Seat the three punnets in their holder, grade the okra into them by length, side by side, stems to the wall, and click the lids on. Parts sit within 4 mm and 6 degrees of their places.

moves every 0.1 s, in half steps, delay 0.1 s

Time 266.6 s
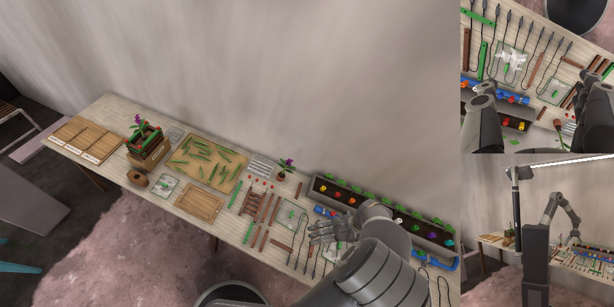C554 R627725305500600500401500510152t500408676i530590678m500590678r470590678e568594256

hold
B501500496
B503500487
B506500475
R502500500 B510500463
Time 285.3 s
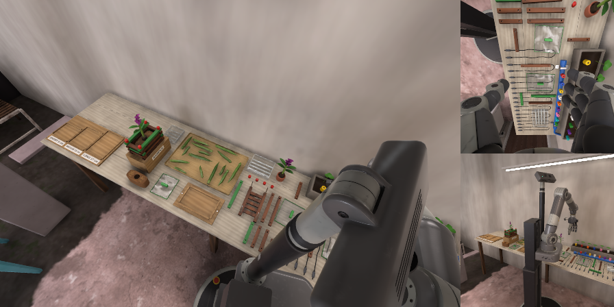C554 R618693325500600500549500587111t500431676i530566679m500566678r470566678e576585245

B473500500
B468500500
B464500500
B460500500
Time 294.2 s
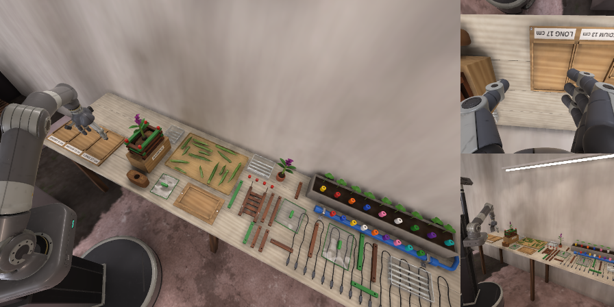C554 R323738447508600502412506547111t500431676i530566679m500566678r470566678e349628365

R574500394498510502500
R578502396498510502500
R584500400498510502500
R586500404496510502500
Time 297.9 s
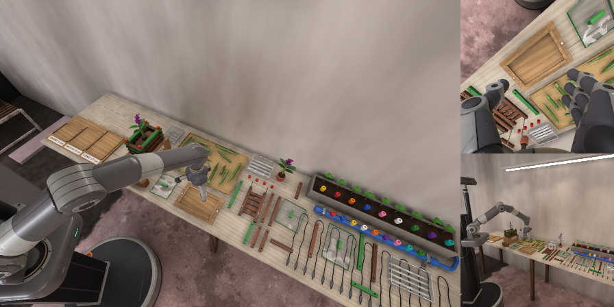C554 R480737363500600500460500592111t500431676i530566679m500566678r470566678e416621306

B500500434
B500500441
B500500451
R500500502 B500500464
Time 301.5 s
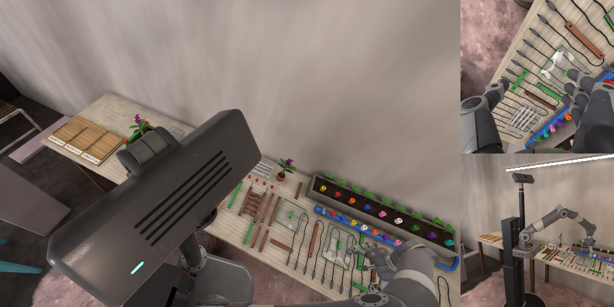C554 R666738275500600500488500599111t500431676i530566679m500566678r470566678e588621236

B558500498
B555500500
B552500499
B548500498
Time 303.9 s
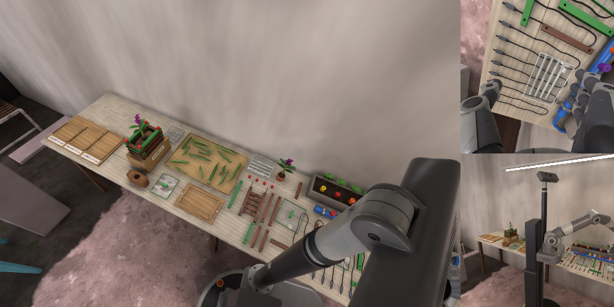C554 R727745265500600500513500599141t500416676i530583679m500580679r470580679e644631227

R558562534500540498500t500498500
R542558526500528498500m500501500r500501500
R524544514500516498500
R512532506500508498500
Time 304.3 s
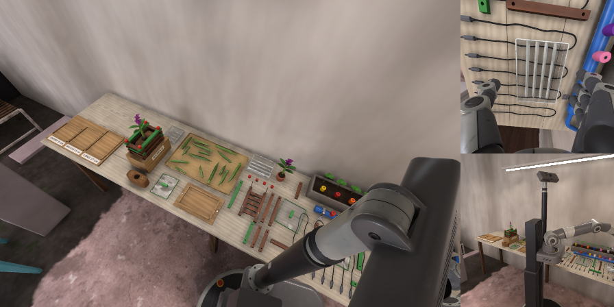C554 R738759272499600500540501592147t500413676i530584678m500584678r470584678e652655238

R504516502
hold
hold
hold
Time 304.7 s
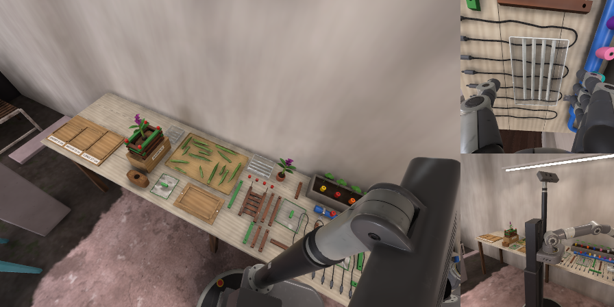C554 R739761273500600500541500591148t500413676i530584678m500584678r470584678e653657239

hold
R500516498
R502534498
R502552498
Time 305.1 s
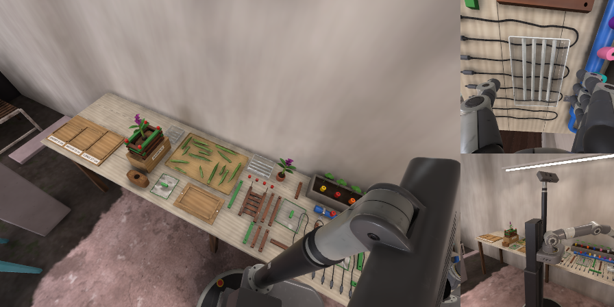C554 R739763272500600500541500591148t500413676i530584678m500584678r470584678e653658239

R502558500
R500548500
R500532500
R500514500
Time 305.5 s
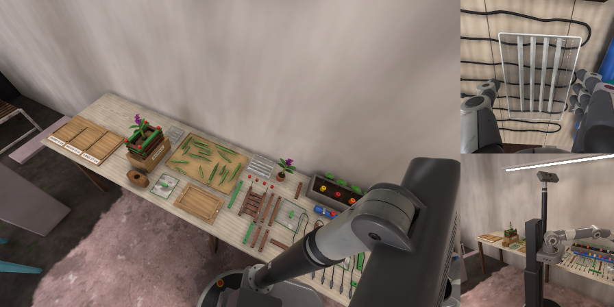C554 R739774272499600500541501591148t500413676i530584678m500584678r470584678e654666240

hold
hold
Rt500505500i500496500m500495500r500496500
Rt500512500i500488500m500488500r500488500
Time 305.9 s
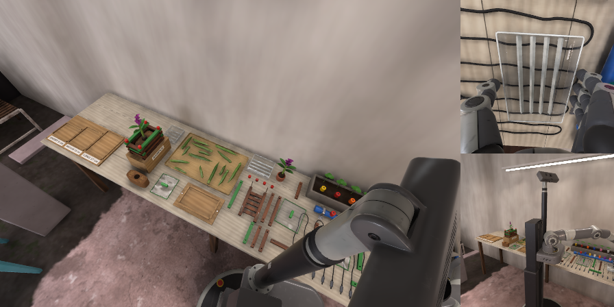C554 R739775272500600500541500591147t500413676i530584678m500584678r470584678e654667240

Rt500511500i500488500m500488500r500488500
Rt500509500i500489500m500488500r500488500
Rt500498500i500501500m500501500r500501500
Rt500499501i500501500m500501500r500501500
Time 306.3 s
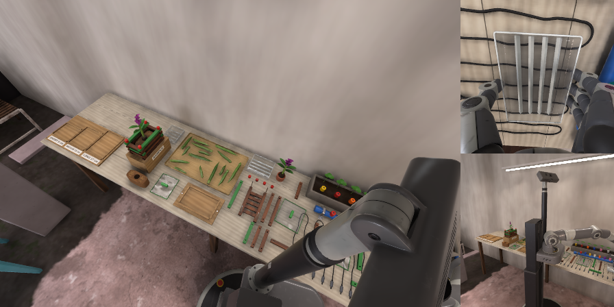C554 R739775272500600500541500591127t500421676i530572678m500571678r470572678e654667240

Rt500504502i500500501m500500501r500500501
Rt500509502i500493501m500493501r500493501
hold
hold
Rt500508501
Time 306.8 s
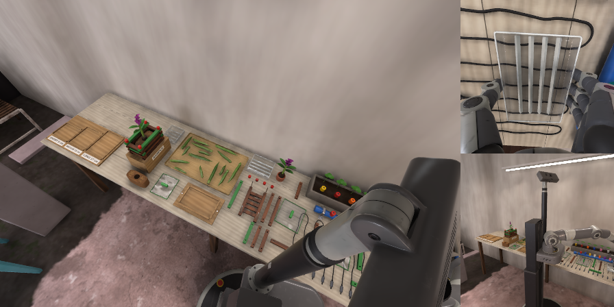C554 R739775272500600500541500591125t500422677i530571678m500571678r470571678e654667240

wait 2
R500482498
R500462498
R498432500
R494412502
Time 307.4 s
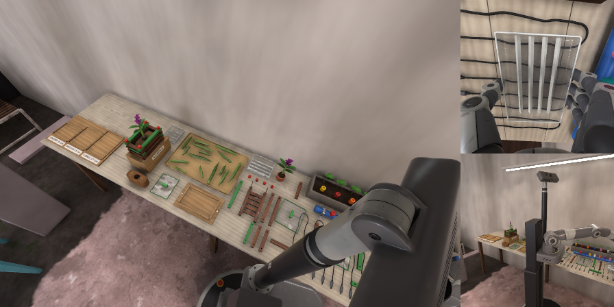C554 R739770272500600500541500591125t500423677i530571678m500571678r470571678e654664239

R488392506500498500500
R478384510
R464384516
R450392522500498502500
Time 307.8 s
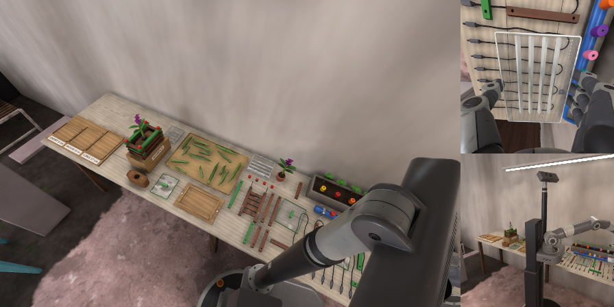C554 R734743274501600500540500592125t500423677i530571678m500571678r470571678e648641238

R432408532500494502500
R416426540500494502500
R412452542500494502500
R420472538
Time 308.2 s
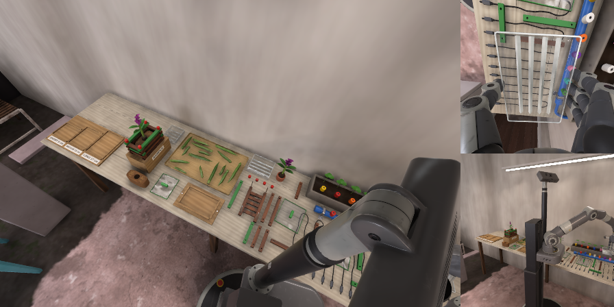C554 R720727281501600500537499593125t500423677i530571678m500571678r470571678e639625237

R438488530500496502500
R460496520
R480500510
hold
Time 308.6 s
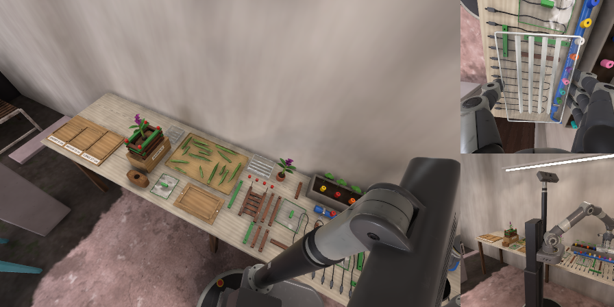C554 R708725287501600500534500594125t500423677i530571678m500571678r470571678e631615238

hold
hold
hold
hold
B499500500
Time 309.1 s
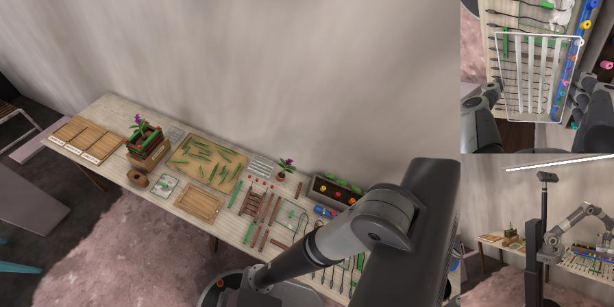C554 R708725287500600500534500594125t500423677i530571678m500571678r470571678e632615238

B496500500
B492500500
B488500500
B484500500
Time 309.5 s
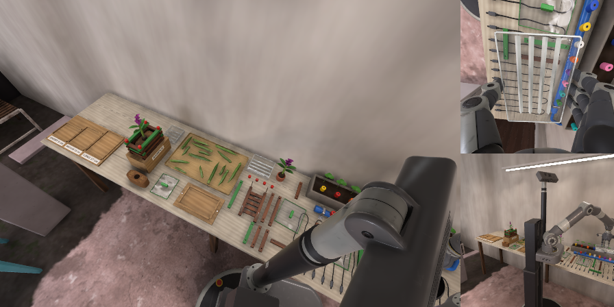C554 R705725287500600500534500594125t500423677i530571678m500571678r470571678e630615238

B479500500
B475500500
B471500500
B467500500
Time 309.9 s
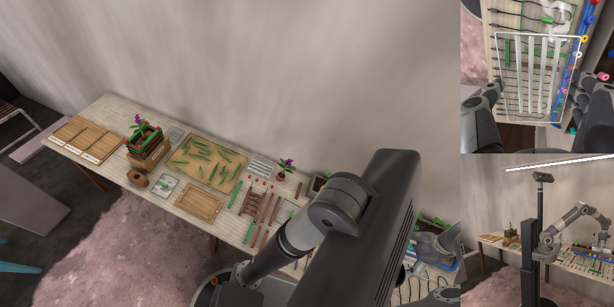C554 R694725290500600500535500594125t500423677i530571678m500571678r470571678e618615242

B464500500
B461500501
B457500501
B453500500
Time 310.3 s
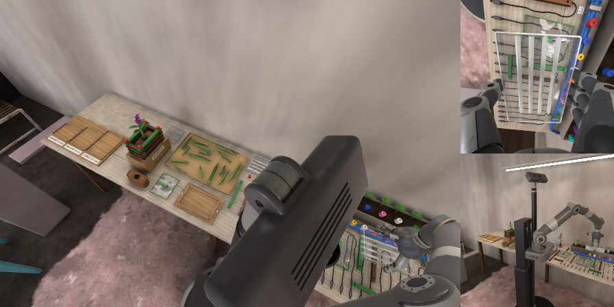C554 R680725295500600500534500594125t500423677i530571678m500571678r470571678e606615245

B450500500
B447500500
B444500500
B441500500
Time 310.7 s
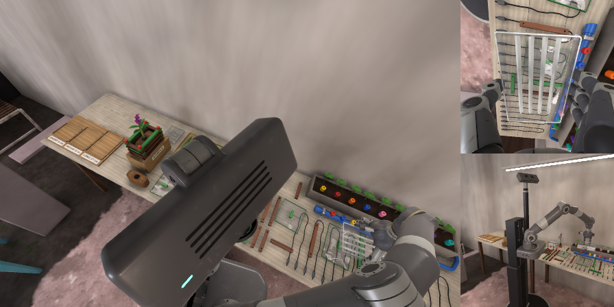C554 R658725301500600500534500594125t500423677i530571678m500571678r470571678e585615251

B439500500
B437500501
B434500501
B432500500
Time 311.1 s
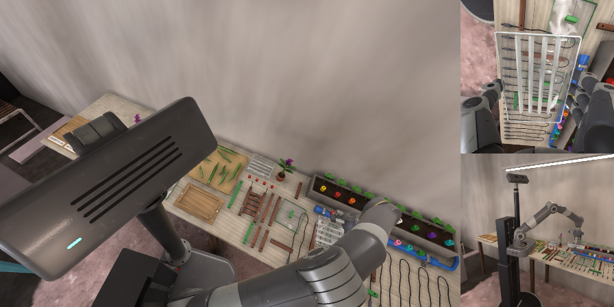C554 R631725308500600500534500594125t500423677i530571678m500571678r470571678e559615258

B431500500
B430500500
B428500500
B428500500
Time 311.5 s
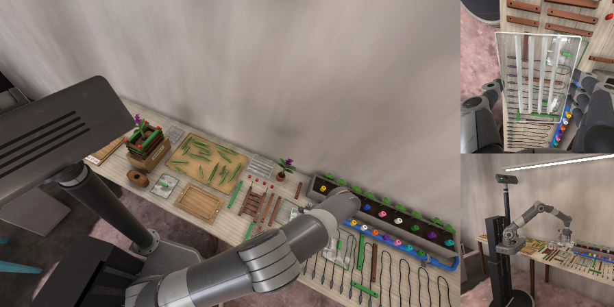C554 R597725318500600500534500594125t500423677i530571678m500571678r470571678e521615269

B427500501
B426500501
B426500500
B426500500
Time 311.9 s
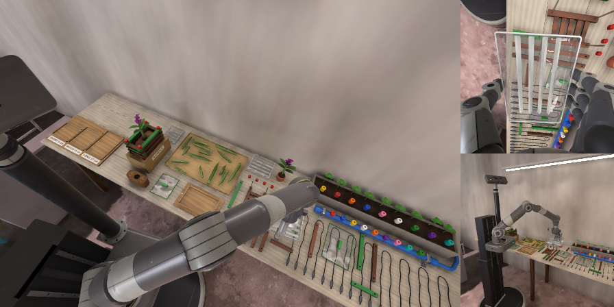C554 R565725327500600500534500594125t500423677i530571678m500571678r470571678e490615278

B426500500
B427500501
B428500501
B428500500
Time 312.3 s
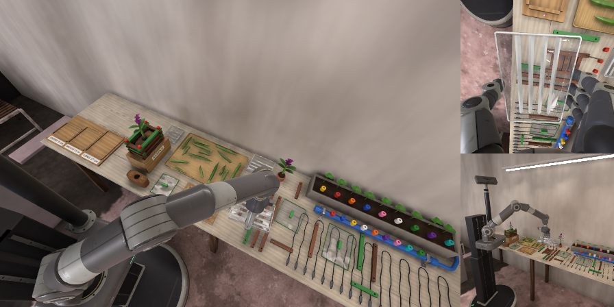C554 R538725334500600500534500594125t500423677i530571678m500571678r470571678e466615284

B429500500
B431500500
B433500500
B435500500
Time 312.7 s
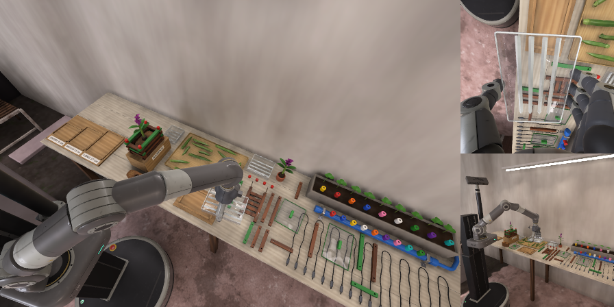C554 R504725344500600500534500594125t500423677i530571678m500571678r470571678e428615295

B436500501
B439500501
B441500500
B444500500
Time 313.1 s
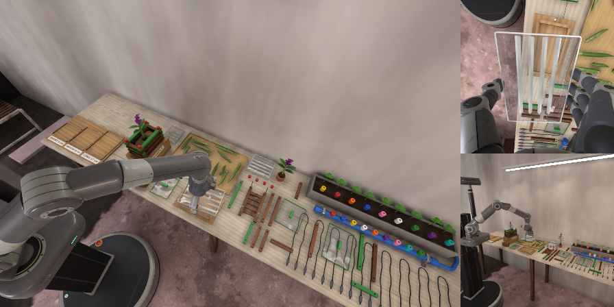C554 R477725351500600500534500594125t500423677i530571678m500571678r470571678e402615302

B447500500
B450500500
B453500500
B456500501
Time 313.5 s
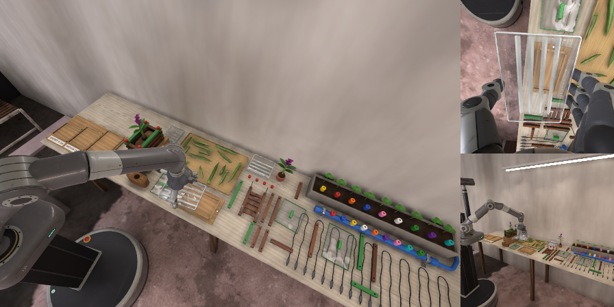C554 R458725356500600500534500594125t500423677i530571678m500571678r470571678e385615306

B460500501
B464500500
B468500500
B471500500
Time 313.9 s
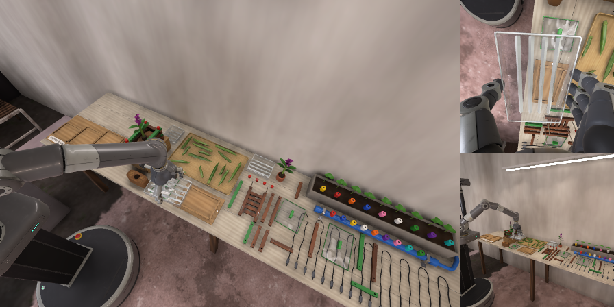C554 R441725361500600500534500594125t500423677i530571678m500571678r470571678e367615311

B475500500
B479500500
B483500500
B487500500
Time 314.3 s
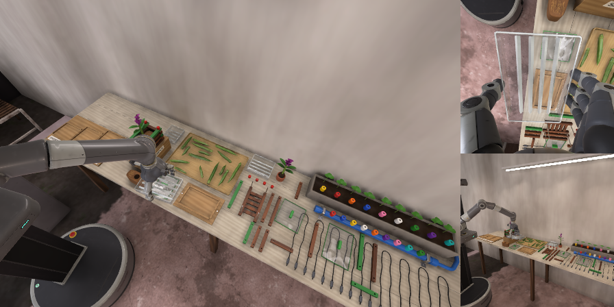C554 R431725364500600500534500594125t500423677i530571678m500571678r470571678e356615314

B492500500
hold
hold
R498500500
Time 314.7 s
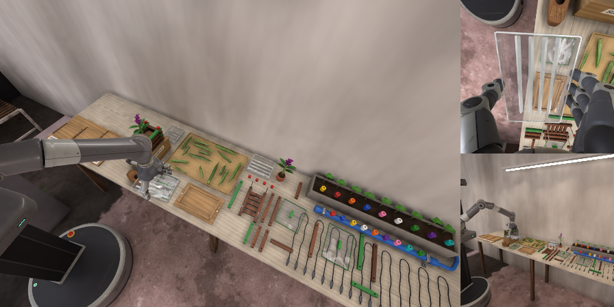C554 R428725365500600500534500594125t500423677i530571678m500571678r470571678e353615315

R482502504500496500500
R462502510500490500500
R436506516498484500500
R414508524498478500500
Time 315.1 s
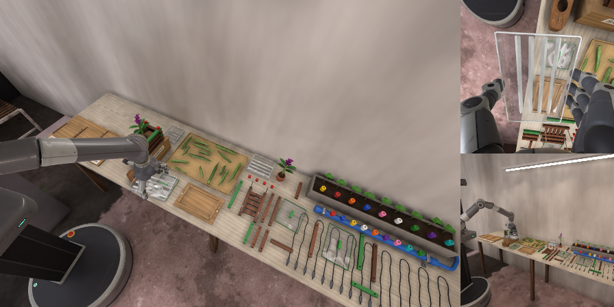C554 R420726366500600500527500596125t500423677i530571678m500571678r470571678e349611315

R394510530498472500500
R384512534498468500500
R382514538498468500500
R386514540498468500500
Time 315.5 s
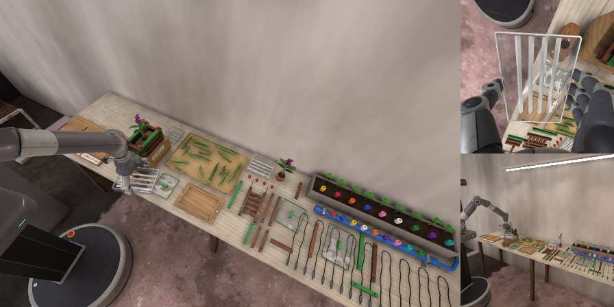C554 R399729373501600499507501600125t500423677i530571678m500571678r470571678e341605316

R386516544498468500500
R386516546498468500500
R388518552498466500500
R390518556500466500500
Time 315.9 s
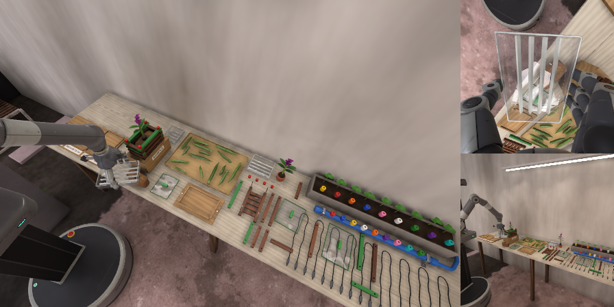C554 R373732382503600498482503598125t500423677i530571678m500571678r470571678e333599319

R394520558500468500500
R396520564500466498500
R400520570498466498500
R404522574498466500500
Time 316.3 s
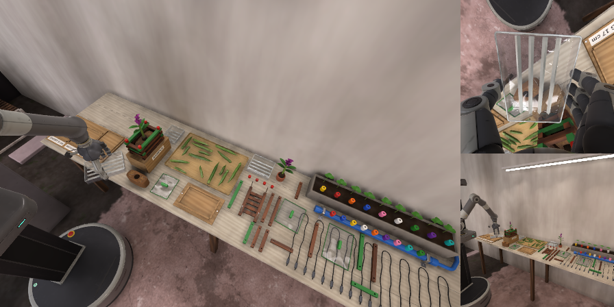C554 R350737396505600498457504590125t500423677i530571678m500571678r470571678e327599328

R410524580500466500500
R418524586500466498500
R424524592500466498500
R430526600502468498500
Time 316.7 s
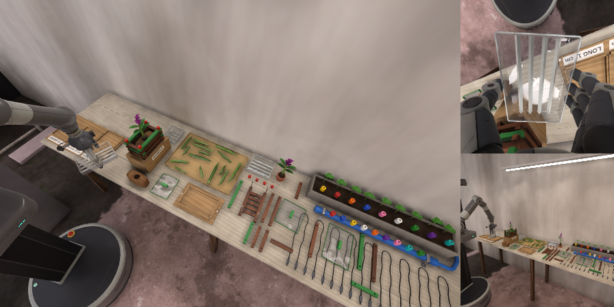C554 R330742414506600498435506575125t500423677i530571678m500571678r470571678e325604341

R444528604502470498500
R454528608500470500500
R466528614502470500500
R476530614502474498500
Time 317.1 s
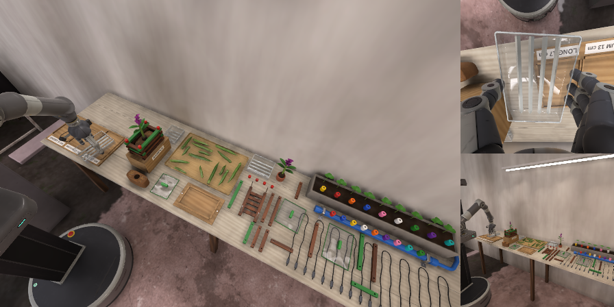C554 R318748437507600499419507558125t500423677i530571678m500571678r470571678e323617359

R486532602502478498500
R494536584502484498500
R502536550504490498500
R502532520
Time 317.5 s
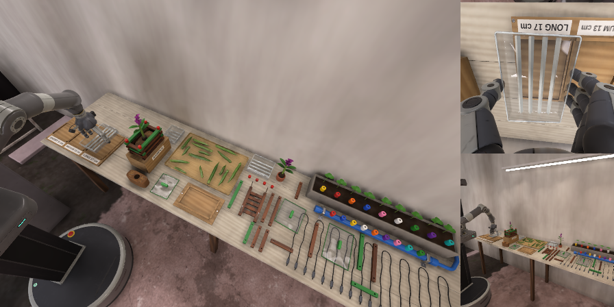C554 R315757459509600500411508545125t500423677i530571678m500571678r470571678e318636375

R502518506
R502504500502500500500
hold
hold
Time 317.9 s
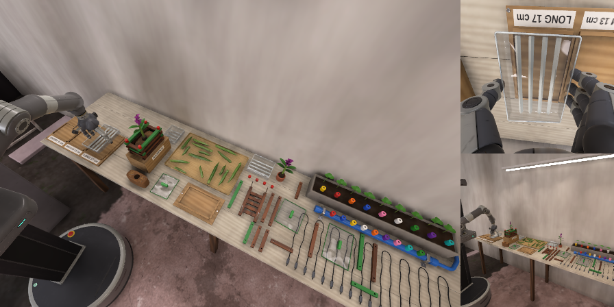C554 R315760460509600501411508544125t500423677i530571678m500571678r470571678e319638376

hold
R500500500
hold
R498500500
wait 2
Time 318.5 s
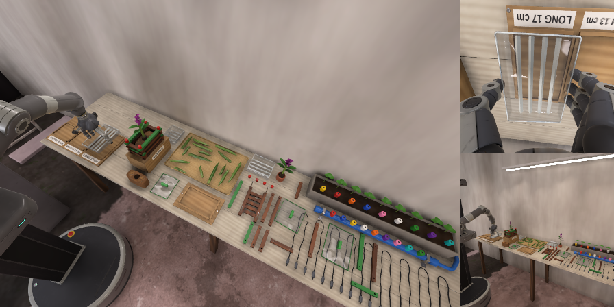C554 R315760460509600501411507544125t500423677i530571678m500571678r470571678e319638376

hold
R498516500
R494532500
R494538500
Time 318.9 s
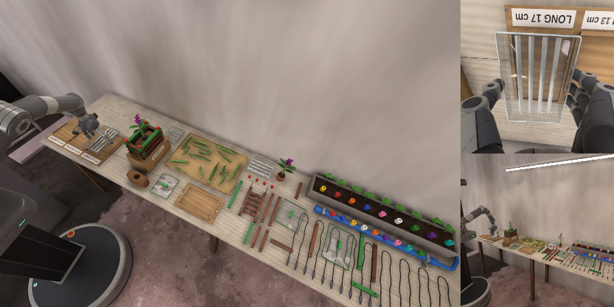C554 R314762460509600501411507544125t500423677i530571678m500571678r470571678e319639376

R496534498
R498528496
R498516498
R494508498
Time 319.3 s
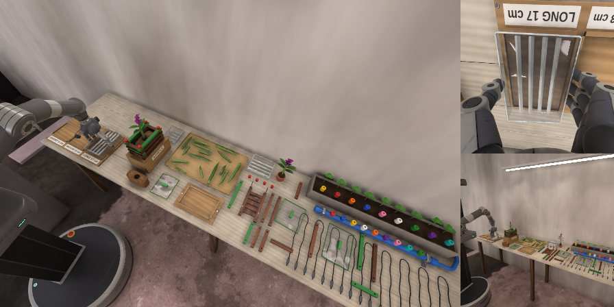C554 R314769460509600501411507544125t500423677i530571678m500571678r470571678e318643379

R492504496
R496504498500500504500
R500506498500500508500
R502508498498500508500
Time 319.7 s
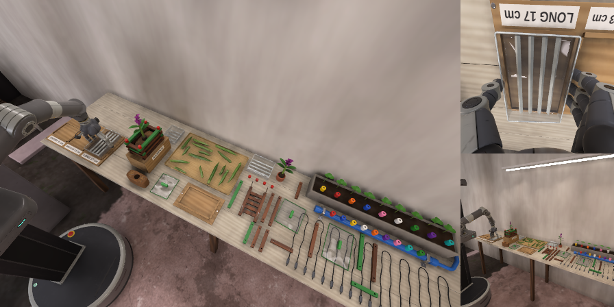C554 R313771459506600501411505544125t500423677i530571678m500571678r470571678e319644379

R502506498498500508500
R502506498498500508500
R502506498500500508500
hold
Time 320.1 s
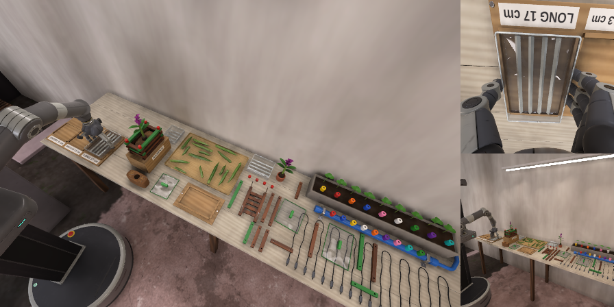C554 R313772460501600500410501544125t500423677i530571678m500571678r470571678e323647378

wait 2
Rt500505501i500497500m500497500r500497500
R500500498t500502500i500499500m500499500r500499500
Rt500499500i500501500m500501500r500501500
Rt500498500i500502500m500502500r500502500
Rt500497500i500503500m500503500r500503500
Rt500496500i500504500m500504500r500504500
Rt500492500i500510500m500510500r500510500
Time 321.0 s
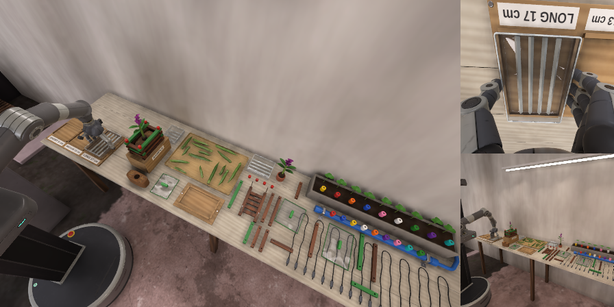C554 R313772459500600500410500544131t500419676i530573678m500573678r470573678e323647378

Rt500495500i500510500m500510500r500510500
hold
hold
hold
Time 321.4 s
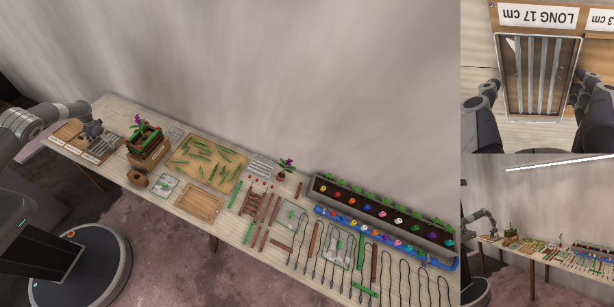C554 R313772459500600500410500544147t500414676i530584678m500584678r470584678e323647378

hold
R500498500
R498486500
R498470500
R500450500
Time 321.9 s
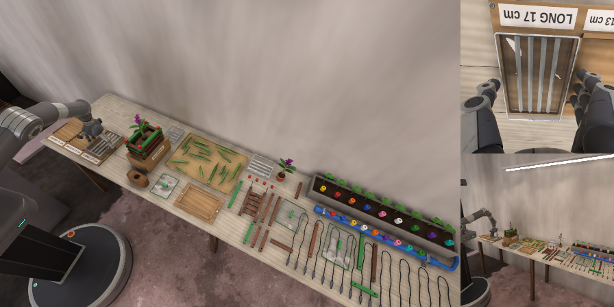C554 R313770459500600500410500544148t500413676i530584678m500584678r470584678e323647378

R500436498
R500428498
R500432500498500500500
R500448500
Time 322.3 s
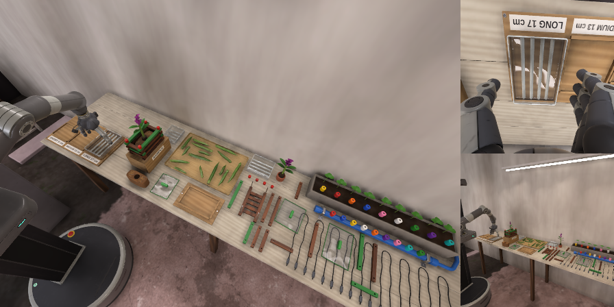C554 R313754459500600501410500544148t500413676i530584678m500584678r470584678e322636374

R500466500
R500484500
hold
hold
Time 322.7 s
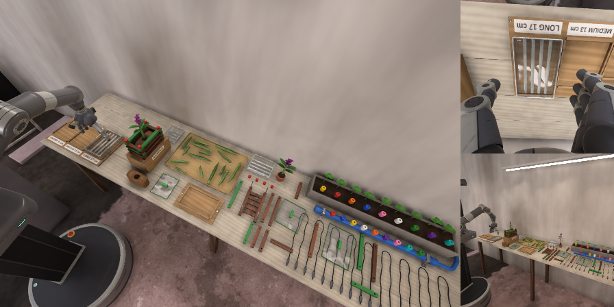C554 R313750459500600500410500544148t500413676i530584678m500584678r470584678e322634373

R500500500
hold
B503500503
B510500509
B519500516
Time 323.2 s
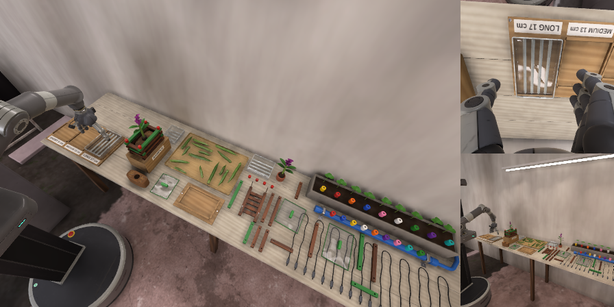C554 R313750459500600500410500544148t500413676i530584678m500584678r470584678e322634373

B527501522
R500500500 B534501528
B540501532
B546502537
